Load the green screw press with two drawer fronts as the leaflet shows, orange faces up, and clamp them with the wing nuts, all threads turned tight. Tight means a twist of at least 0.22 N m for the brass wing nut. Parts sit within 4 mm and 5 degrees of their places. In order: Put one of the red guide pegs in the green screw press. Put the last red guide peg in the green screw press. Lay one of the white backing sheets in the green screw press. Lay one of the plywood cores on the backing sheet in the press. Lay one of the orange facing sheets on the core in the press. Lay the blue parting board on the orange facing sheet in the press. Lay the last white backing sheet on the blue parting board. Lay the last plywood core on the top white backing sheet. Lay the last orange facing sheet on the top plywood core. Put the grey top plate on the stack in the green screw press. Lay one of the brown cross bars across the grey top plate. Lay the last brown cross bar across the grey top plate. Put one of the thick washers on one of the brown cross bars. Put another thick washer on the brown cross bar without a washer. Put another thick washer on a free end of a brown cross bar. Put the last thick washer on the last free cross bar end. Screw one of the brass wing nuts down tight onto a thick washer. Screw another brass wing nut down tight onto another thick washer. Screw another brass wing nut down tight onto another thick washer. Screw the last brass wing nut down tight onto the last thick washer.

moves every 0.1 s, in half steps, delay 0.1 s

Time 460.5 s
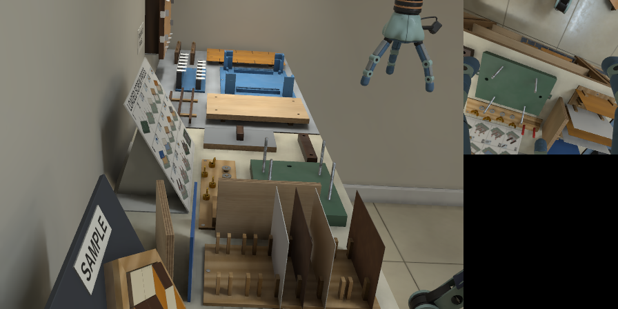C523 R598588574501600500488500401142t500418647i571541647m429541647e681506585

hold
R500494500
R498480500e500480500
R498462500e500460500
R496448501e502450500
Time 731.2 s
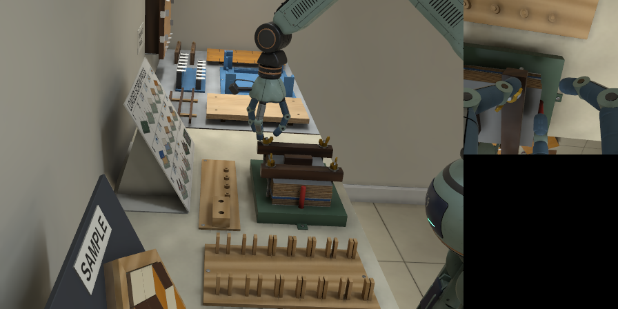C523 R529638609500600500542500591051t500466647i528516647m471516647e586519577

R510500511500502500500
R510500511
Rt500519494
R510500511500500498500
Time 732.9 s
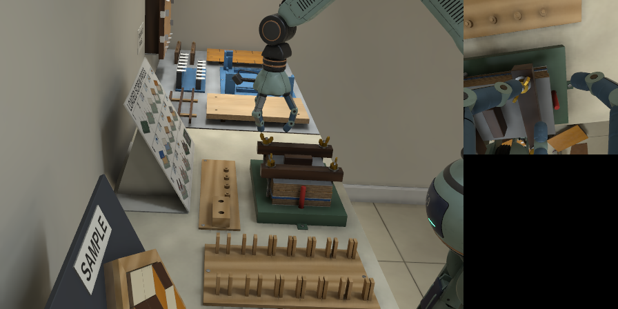C523 R532629607500600500559500580070t500466644i541524647m459524647e593512573

R583434538t500488503
R591436539
R591436539500502498500
R587440537502502498500t500499500
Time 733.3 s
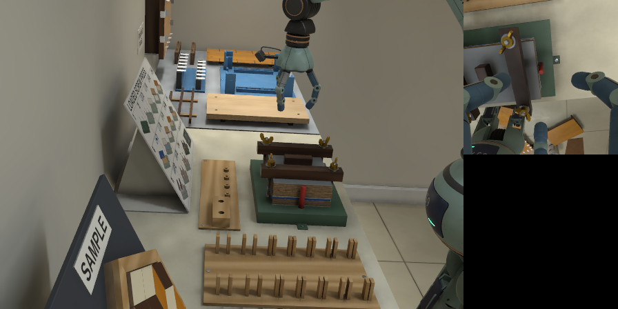C523 R550615615500600499558501581079t500453647i541524647m459524647e607501572

R571452530
R554464522502502500500
R528482512
R509494505
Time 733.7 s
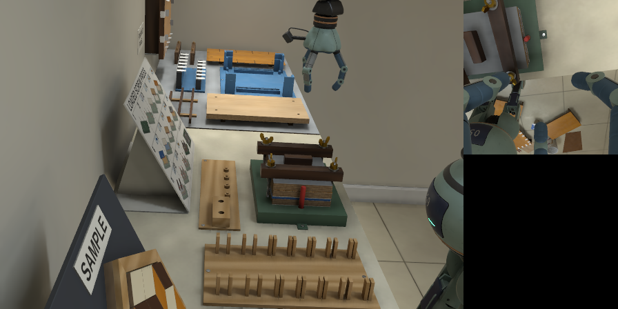C523 R563606621500600500560500580080t500452647i541524647m459524647e616496570

hold
hold
hold
hold
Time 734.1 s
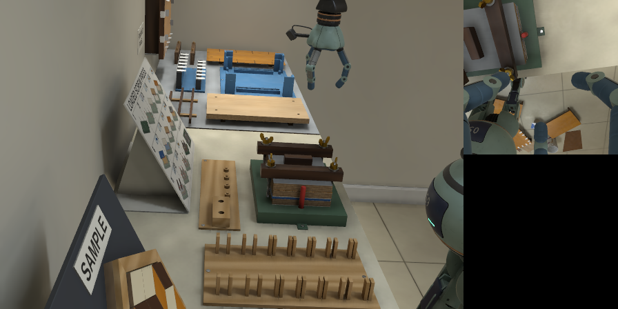C523 R564606621500600500560500580080t500452647i541524647m459524647e616496570

hold
hold
hold
hold
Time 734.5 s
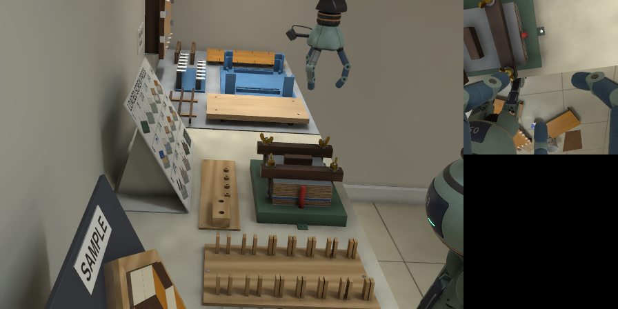C523 R564606621500600500560500580080t500452647i541524647m459524647e616496570

hold
hold
hold
hold
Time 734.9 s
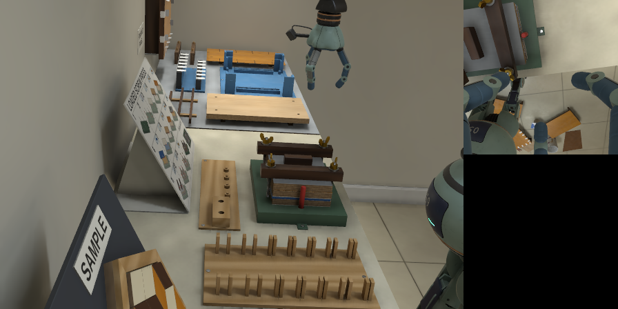C523 R564606621500600500560500580080t500452647i541524647m459524647e616496570

done
